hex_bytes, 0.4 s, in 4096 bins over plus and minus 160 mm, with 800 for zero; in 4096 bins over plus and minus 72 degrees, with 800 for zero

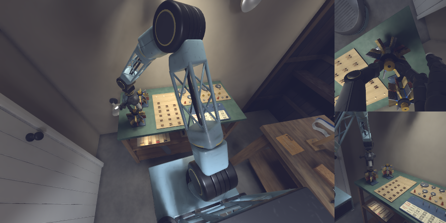R -256 725 585, -5 100 2, -93 -5 37, 24, tips 0 -27 175, 30 101 174, 0 20 177, -30 98 175. Camera 904, 0 79 62, 100 0 0

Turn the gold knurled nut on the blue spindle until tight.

7E57F280A7FC7C4C82F088008008008007F18088008008008007D580C
